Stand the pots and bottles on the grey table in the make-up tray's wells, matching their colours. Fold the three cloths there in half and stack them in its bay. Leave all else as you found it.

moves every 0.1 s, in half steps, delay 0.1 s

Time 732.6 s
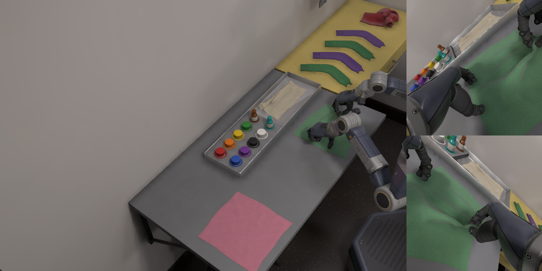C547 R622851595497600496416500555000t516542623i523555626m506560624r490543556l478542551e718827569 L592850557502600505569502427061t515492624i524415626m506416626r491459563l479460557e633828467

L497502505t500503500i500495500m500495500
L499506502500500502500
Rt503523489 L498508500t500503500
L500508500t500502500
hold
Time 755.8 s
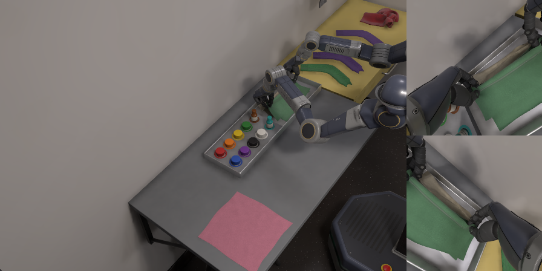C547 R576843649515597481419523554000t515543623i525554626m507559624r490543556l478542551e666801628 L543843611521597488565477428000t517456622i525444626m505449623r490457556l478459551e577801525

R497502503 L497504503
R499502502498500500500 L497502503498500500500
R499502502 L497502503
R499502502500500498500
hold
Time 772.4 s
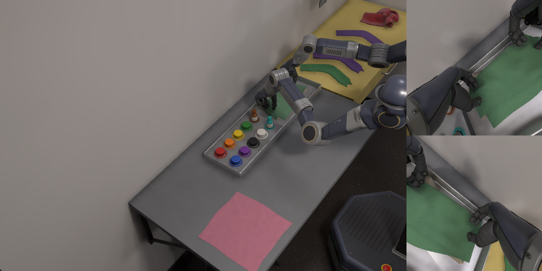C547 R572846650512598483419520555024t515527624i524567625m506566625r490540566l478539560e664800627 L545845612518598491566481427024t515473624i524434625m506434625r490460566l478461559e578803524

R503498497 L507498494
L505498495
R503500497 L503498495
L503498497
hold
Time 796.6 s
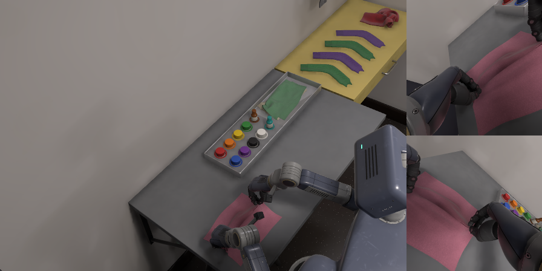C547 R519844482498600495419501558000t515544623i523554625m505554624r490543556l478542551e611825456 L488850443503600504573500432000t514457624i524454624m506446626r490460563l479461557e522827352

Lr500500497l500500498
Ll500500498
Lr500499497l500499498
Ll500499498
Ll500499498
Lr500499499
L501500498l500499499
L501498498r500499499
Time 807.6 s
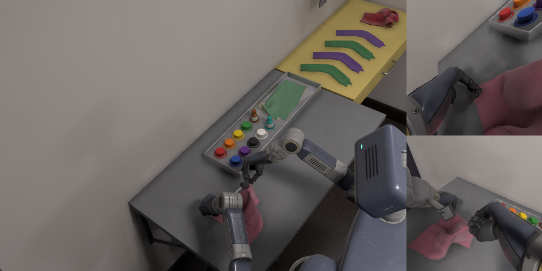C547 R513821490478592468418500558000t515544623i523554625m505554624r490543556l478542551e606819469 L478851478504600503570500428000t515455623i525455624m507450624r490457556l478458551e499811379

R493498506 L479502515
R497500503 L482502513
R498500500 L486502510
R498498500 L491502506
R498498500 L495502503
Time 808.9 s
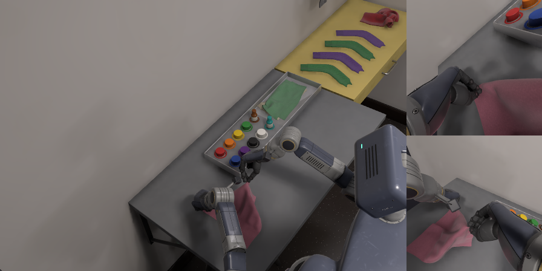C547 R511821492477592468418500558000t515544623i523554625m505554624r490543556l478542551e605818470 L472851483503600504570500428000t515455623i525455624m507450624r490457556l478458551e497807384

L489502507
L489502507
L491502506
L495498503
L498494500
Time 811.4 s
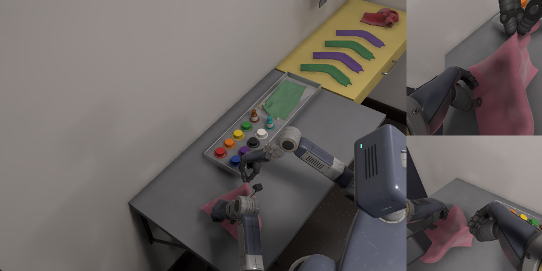C547 R510821492477592468418500558000t515544623i523554625m505554624r490543556l478542551e605818470 L489846467503600505577501436027t515474624i524432625m506432625r490460566l479461560e504817372

hold
hold
L500500498500502500500t500503500i500497501m500497500
L498504499500504500500
L498508499500508500500
L498510500500510500500i500499500e492496494
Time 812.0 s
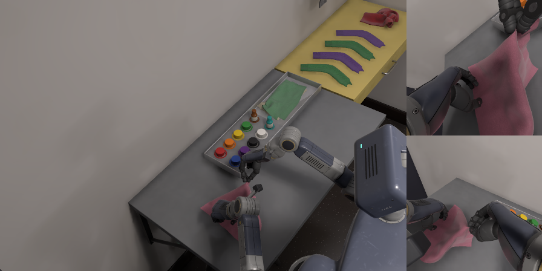C547 R510821492477592468418500558000t515544623i523554625m505554624r490543556l478542551e605818470 L489846467503600505576501435031t515476624i524430626m506430625r490460566l479461560e505818371

L498512499500510500500
L498512499500512500500
L500510498500510500500
L500506498
L502506500500502500500
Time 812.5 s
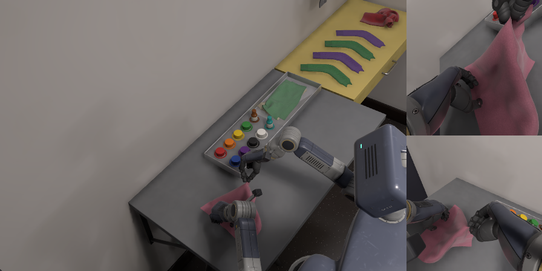C547 R510821492477592468418500558000t515544623i523554625m505554624r490543556l478542551e605818470 L488850467503600504569500428033t515477624i524429626m506429625r490460566l479461560e504818369

L502506500
L501504498
L501504498
hold
L501504498
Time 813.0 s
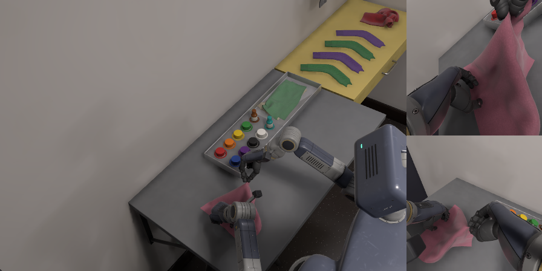C547 R511821492477592468418500558000t515544623i523554625m505554624r490543556l478542551e605818470 L488851467503600504569501427033t515477624i524429626m506429625r490460566l479461560e504818369

Lt500497500i500503500m500503501
Lt500495499i500503499m500501500l500500499
Lt501491498i500505499m500503499r500500498l500500498
Lt501488497i499506498m500505498r500500497l501500497
Lt501491498
L503504497r500500497l501499497
Li500501500m500504500r500500497
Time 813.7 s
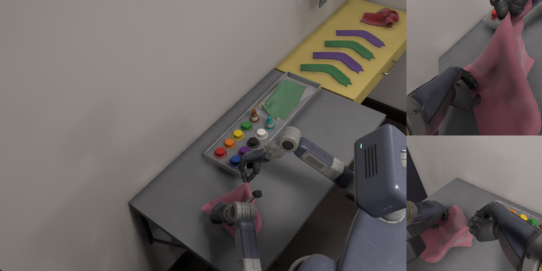C547 R510821492477592468418500558000t515544623i523554625m505554624r490543556l478542551e605818470 L488851467503600504569501427017t516466622i523436624m506432624r490460563l479461557e504818369

Lt500498500l500500498
Li500501501r500500497l500500498
Lt500497500i500502501m500504500l500500498
Li500502500m500505499r500499497l500499498
Lt500497499i500503499l500499498
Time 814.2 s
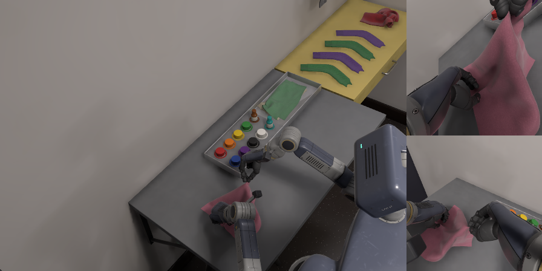C547 R510821492477592468418500558000t515544623i523554625m505554624r490543556l478542551e605818470 L488851467503600504569501427013t516464622i523438625m506433624r491460559l479460554e504818369

Lt500497499i500503499m500505499
Lr499499499l500499498
Lr499499499
Lm500503500
Lr500499499
Lt499498500
Li500501500r500499499
hold
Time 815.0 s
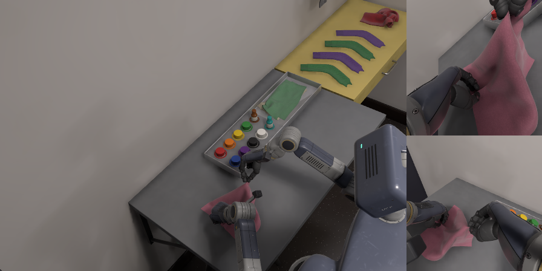C547 R511821492477592468418500558000t515544623i523554625m505554624r490543556l478542551e605818470 L488851467503600504569501427005t516460621i523441624m506438624r490458556l478458551e504818369

Lt500498500m500503500
Lt500496499i500502500m500504499
Lt501491497i500505499m499506498
Lt501491497i499506499m499506498
L500502498t500491497m499505498
Li499506498m500504499
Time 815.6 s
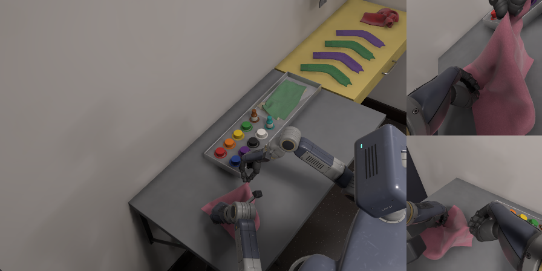C547 R511821492477592468418500558000t515544623i523554625m505554624r490543556l478542551e605818470 L488851467503600504569501427000t517457621i523444624m506444622r490457556l478458551e504818369

Lt500490496m500504499
L498502499i499507498
Lm500504499
hold
Lt501489496i499507498
Lm500504499
hold
Lt501488495i499508497m500505498
hold
L499500496
hold
L499496496
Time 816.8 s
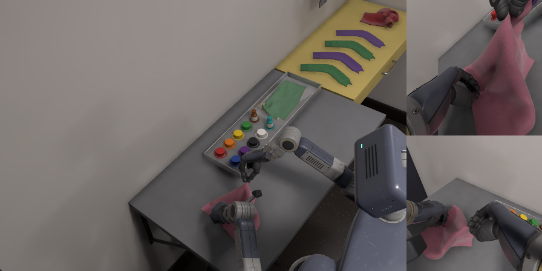C547 R511821492477592468418500558000t515544623i523554625m505554624r490543556l478542551e605818470 L488851468503600504569500427000t516457622i524445625m506446623r490457556l478458551e504818369

L499492496
L497488497
L497484497
L499480496
L497478495
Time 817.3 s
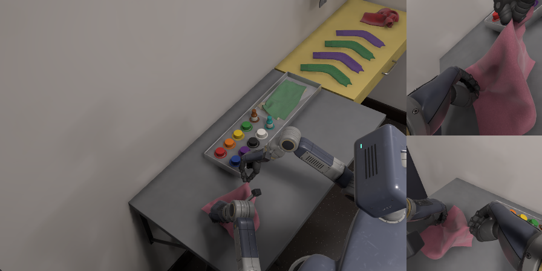C547 R510821492477592468418500558000t515544623i523554625m505554624r490543556l478542551e605818470 L488848467503600504569500427000t516456622i523445624m506446623r490457556l478458551e503817369

L494478491
L494480491
L496482491
L496484491
L496486491
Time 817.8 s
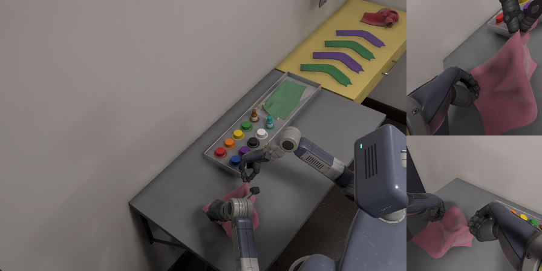C547 R510821492477592468418500558000t515544623i523554625m505554624r490543556l478542551e605818470 L486843465503600504569500427000t516456622i523445624m506446623r490457556l478458551e502817369

L496488493
L497492495
L497496497
hold
L501498498
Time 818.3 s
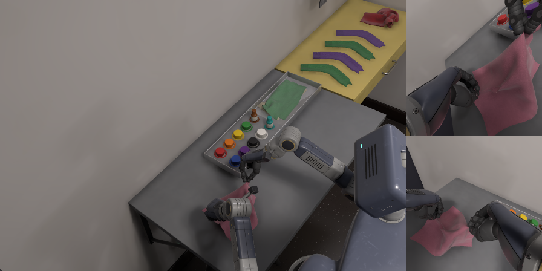C547 R510821492477592468418500558000t515544623i523554625m505554624r490543556l478542551e605818470 L485841464503600504569500428000t516456622i523445624m506446623r490457556l478458551e502816369

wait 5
R501498498 L501496498
R501496498 L499494496
R501494498 L499492494
R501494498 L499490494
R501494498 L499488494
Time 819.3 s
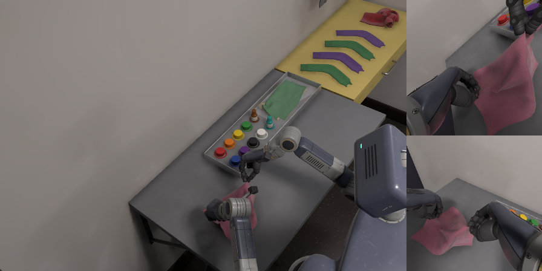C547 R511820492477592468418500558000t515544623i523554625m505554624r490543556l478542551e605818471 L485840464503600504569500428000t516456622i523445624m506446623r490457556l478458551e501816368

R503492497 L498486492
R503492497 L498482490
R503490497 L495478489
R505488497501500498500 L495476489
R507488494505500497500 L495474487e485492499
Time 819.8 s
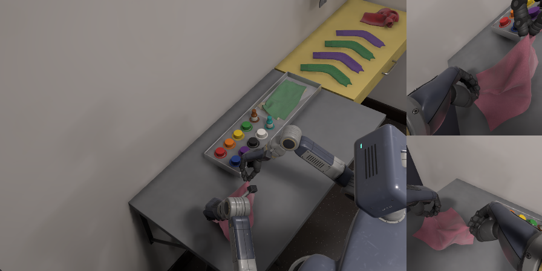C547 R511819491477592468418500558000t515544623i523554625m505554624r490543556l478542551e604817471 L484836462503600504569500427000t516456622i523445624m506446623r490457556l478458551e501816368

R506488492509502494500 L494470485e483490498
R506486490509502494500 L494468485500498498500
R508486490511502493500 L494466483
R510488489511502493500 L498464482
R510488489510500491500 L502464483502498500500
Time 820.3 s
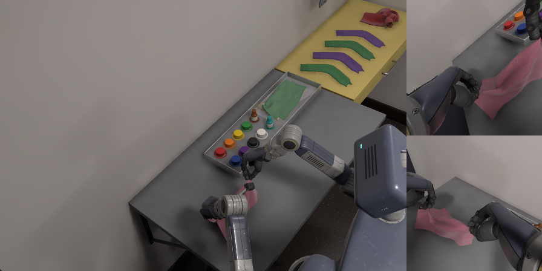C547 R513816490482595476419500559000t515544623i523554625m505554624r490543556l478542551e603816473 L482828458504600504570500428000t516456622i523445624m506446623r490457556l478458551e497814368

R509488487510500491500 L508464482
R508488490511502493500 L510466481
R508488490511502493500 L510468483
R508490490508500492500 L509472485500498500500
R508490490507500494500 L509474485
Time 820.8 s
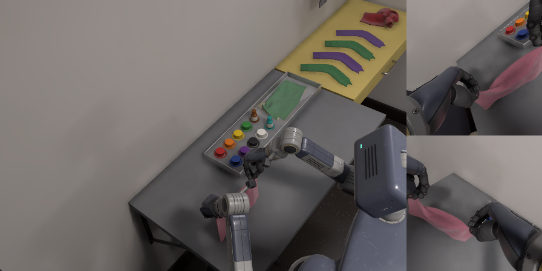C547 R515813488489598485420500560000t515544623i523554625m505554624r490543556l478542551e601814475 L483819454504600505570500429000t516456622i523445624m506446623r490457556l478458551e496812368

R508490492507502494500 L509476487
R506492492507502494500 L510478489500500498500
R505494495507500496500 L508482490
R505496495505500497500 L506486490
R505496495 L504488493
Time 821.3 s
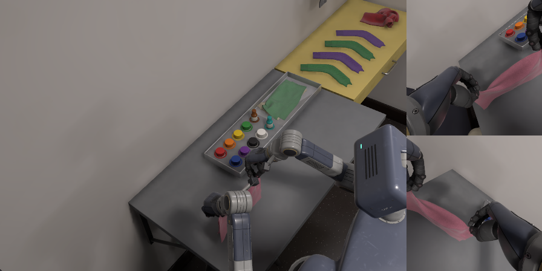C547 R517811487494599492420500561000t515544623i523554625m505554624r490543556l478542551e599812477 L485813451505600505571500429000t516456622i523445624m506446623r490457556l478458551e494811369

R503494495501500498500 L503490495500498500500
L503492495
R503498497502500500500 L503494495
L503496497
hold
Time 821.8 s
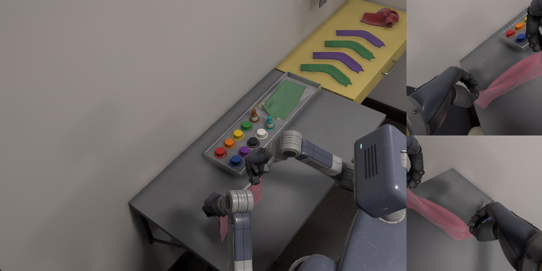C547 R518810486495600494421500561000t515544623i523554625m505554624r490543556l478542551e599811478 L486810450505600505572500430000t516456622i523445624m506446623r490457556l478458551e494810370

hold
hold
hold
B500498500
B501494500
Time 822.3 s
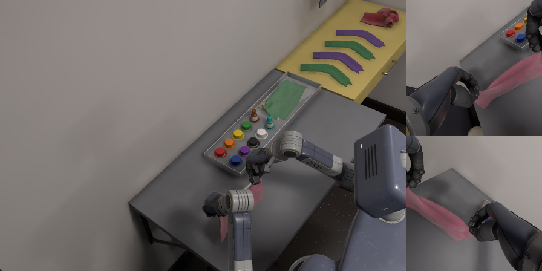C547 R518810486495600494421500561000t515544623i523554625m505554624r490543556l478542551e599811478 L486810450505600505571500430000t516456622i523445624m506446623r490457556l478458551e494810370

L502498500 B502488500
B504481500
B505474501
B506468501
B506462501
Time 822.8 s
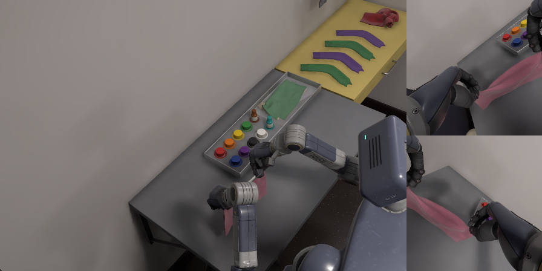C547 R522810494496600494420500561000t515544623i523554625m505554624r490543556l478542551e603811485 L491810458505600505572500430000t516456622i523445624m506446623r490457556l478458551e498810377

B508457501
B509452501
B509447501
B510443501
B511440502
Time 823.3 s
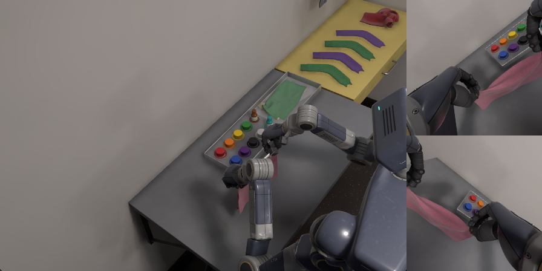C547 R536810516496600494420500560000t515544623i523554625m505554624r490543556l478542551e616811506 L505810480505600505572500431000t516456622i523445624m506446623r490457556l478458551e511810398

B512437502
B512434501
B512432501
B512430502
B513430502
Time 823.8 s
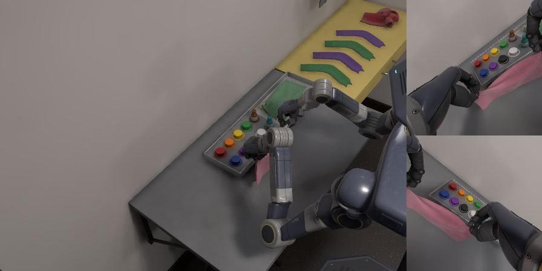C547 R555810547496600494420500560000t515544623i523554625m505554624r490543556l478542551e634811537 L524810511505600505572500431000t516456622i523445624m506446623r490457556l478458551e530810428

B513430502
B512430501
B512431501
B512434502
B512436502
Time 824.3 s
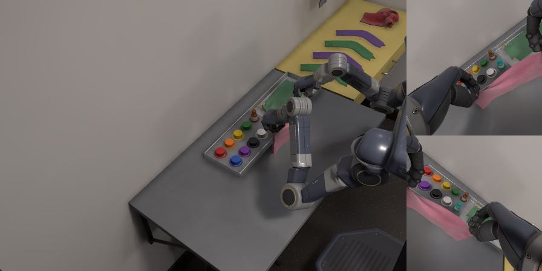C547 R575810581495600494419500559000t515544623i523554625m505554624r490543556l478542551e654811571 L544810544505600505573500431000t516456622i523445624m506446623r490457556l478458551e551810461

B511439501
B510443501
B509447501
R499498496502500500500 B509451501
R499498496 B508456501
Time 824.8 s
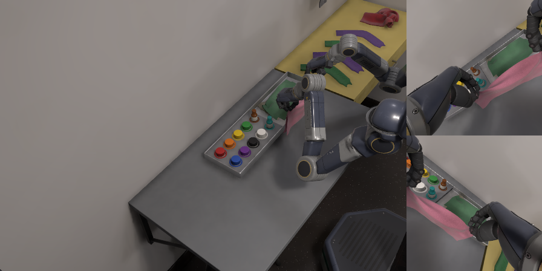C547 R591810608496600494419500559000t515544623i523554625m505554624r490543556l478542551e671811599 L560810571505600505573500432000t516456622i523445624m506446623r490457556l478458551e568810489

B507462501
B506468501
B505473501
B504479501
B502486500
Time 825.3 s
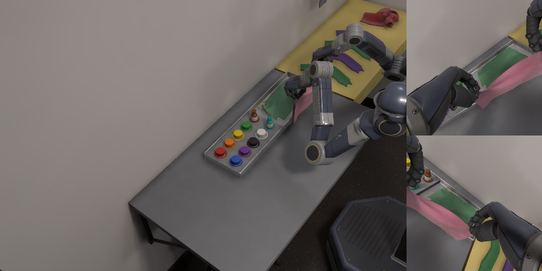C547 R600810624496600494419500559000t515544623i523554625m505554624r490543556l478542551e680811617 L570810587505600505573500432000t516456621i523445624m506446623r490457556l478458551e578810507

B501493500
hold
hold
hold
hold
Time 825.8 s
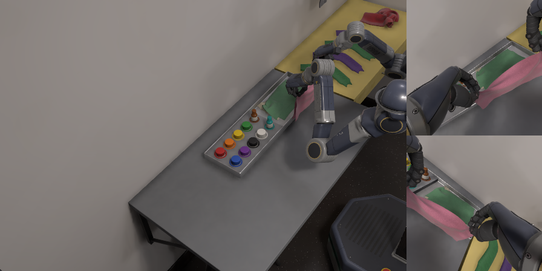C547 R601810626496600495419500558000t515544623i523554625m505554624r490543556l478542551e682811621 L571810589505600505573500432000t516456621i523445624m506446623r490457556l478458551e580810510

hold
hold
hold
hold
hold
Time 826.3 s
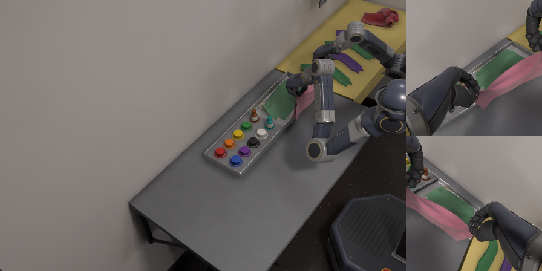C547 R601810626496600494419500559000t515544623i523554625m505554624r490543556l478542551e682811621 L571810589505600505573500432000t516456621i523445624m506446623r490457556l478458551e580810510

hold
R501500498 L502502500
R502504500 L500504500
R500506500 L500504498
R500506500 L500506498
R500506498 L498508500
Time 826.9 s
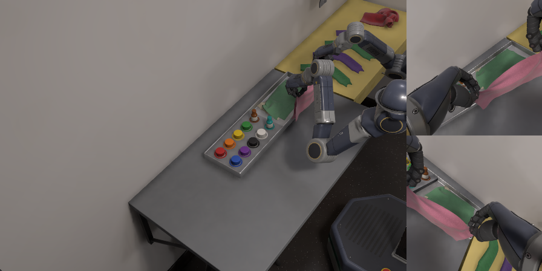C547 R601811627496600494419500559000t515544623i523554625m505554624r490543556l478542551e683812620 L571811589505600505573500432000t516456621i523445624m506446623r490457556l478458551e581811510

R500508500 L499508502
R500510500 L499510502
R499510502 L497512503
R497512503500502500500 L495512503500502500500
R495514503 L493514506
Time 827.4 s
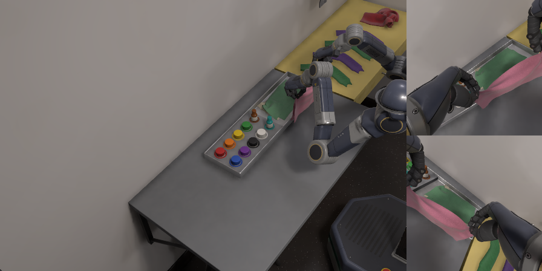C547 R601814627496600494419500559000t515544623i523554625m505554624r490543556l478542551e684813619 L570814590505600505573500432000t516456621i523445624m506446623r490457556l478458551e582812509

R491516506500502498500 L490516509500502498500
R490516509 L486516512
R488516511498502499500 L485514514500502498500
R487516514498502499500 L485514514498502499500
R483516516498502499500 L481516515498502499500
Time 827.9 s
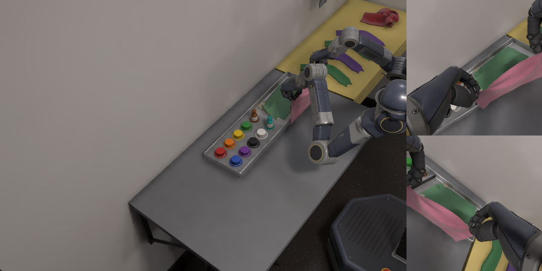C547 R598819629497600493420502560000t515544623i523554625m505554624r490543556l478542551e683814618 L566818593507600504572498431000t516456621i523445624m506446623r490457556l478458551e582812509

R482516517498502499500 L480516517498502499500
R482518517498502499500 L480518517500502498500
R479518515500502498500 L478518518500502498500
R480516517500502498500 L476516518500500498500
R480514519498502499500 L476514520500500498500
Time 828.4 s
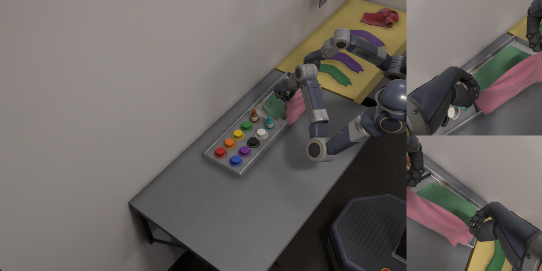C547 R592824634499600491421505561000t515544623i523554625m505554624r490543556l478542551e681812619 L560824598509600501570495429000t516456621i523445624m506446623r490457556l478458551e581810511

R480516519 L478516520498502499500
R480516519500502498500 L478516520
R480514517500502498500 L478514520500500498500
R480512517 L478512518500500498500
R482510517498500499500 L478510518
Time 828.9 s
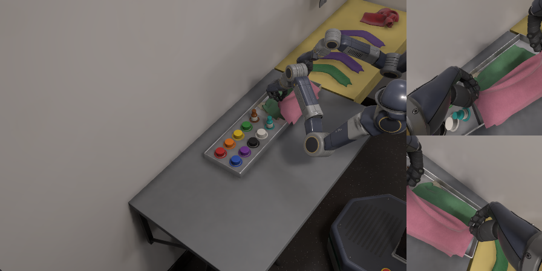C547 R586828640501599489422508562000t515544623i523554625m505554624r490543556l478542551e677809621 L554828604511599499570492429000t516456621i523445624m506446623r490457556l478458551e579807515

R483508514 L482510517500500498500e487482514
R485508514 L483508516
R485508514500502500500e488484511 L482508513500502500500
R486506512500502498500e486484512 L484506512498502500500
R488506511 L486504512
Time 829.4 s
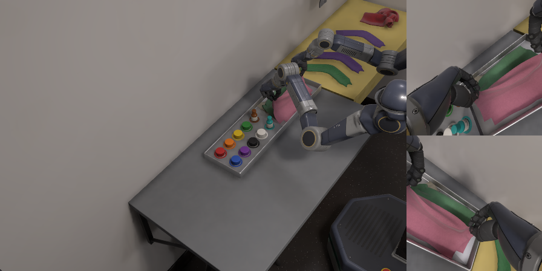C547 R581831645503599488423510563000t515544623i523554625m505554624r490543556l478542551e673806623 L548831609512599498569490428000t516456621i523445624m506446623r490457556l478458551e576803518

R490506509 L490504511500500498500
R492504508500500500500 L491504506
R493502506 L493504506
R495502505 L493502506
R495502503500502500500 L495502503
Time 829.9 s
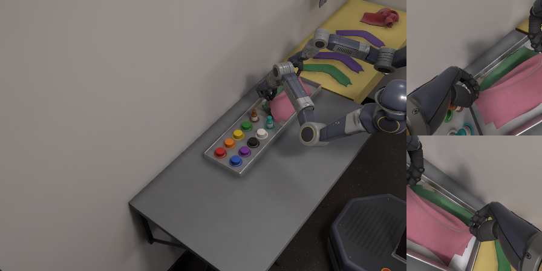C547 R578833647504599487423511563000t515544623i523554625m505554624r490543556l478542551e670804624 L545833612513599497569489428000t516456621i523445624m506446623r490457556l478458551e575801521

R497500503 L497502503500500500500
R497500503500500500500 L499500502
L499500502
hold
L500498498
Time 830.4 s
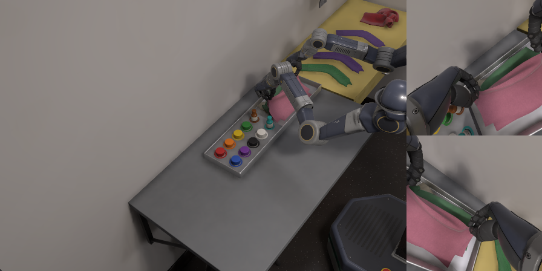C547 R577834649504599487423511563000t515544623i523554625m505554624r490543556l478542551e669803624 L543834614513599497569488428000t516456621i523445624m506446623r490457556l478458551e575800523

hold
hold
hold
R500500500 L502500500
R498502500 L500502500
R498504500 L498502500
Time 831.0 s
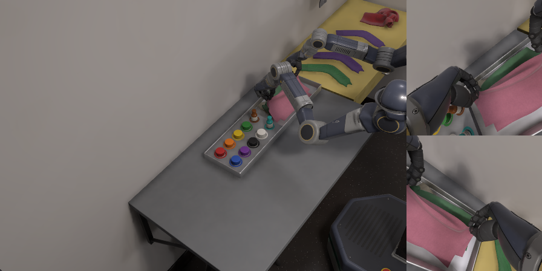C547 R577834649504599487423511563000t515544623i523554625m505554624r490543556l478542551e669803624 L543834614513599497569489428000t516456621i523445624m506446623r490457556l478458551e575800523

R499504502 L496504501
R497508503 L496508501
R495510505502500501500 L495510503502500501500
R495512505503500503500 L493512506503500503500
R495514505503500503500 L493514504503500505500
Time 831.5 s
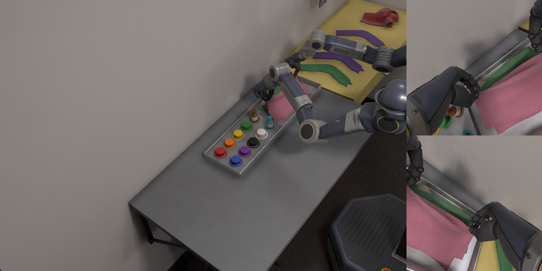C547 R575836650503599487423511563000t515544623i523554625m505554624r490543556l478542551e669803624 L542836615513599498569489428000t516456621i523445624m506446623r490457556l478458551e575800523

R494516508503500503500 L493514504
R494516508503500503500 L491512504503500503500
R493514506503500503500 L491510506503500503500
R495512505503500503500 L493512504503500503500
R497508503 L497508503
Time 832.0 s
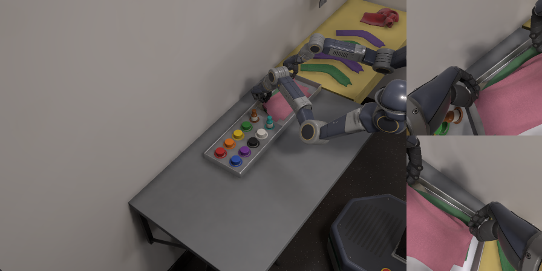C547 R573841652500599490423507563000t515544623i523554625m505554624r490543556l478542551e669804623 L539840617510600500569493428000t516456621i523445624m506446623r490457556l478458551e576800523

R499506502502500501500 L498506500502500501500
R500504500 L498504500
R500502500
R500500500
hold
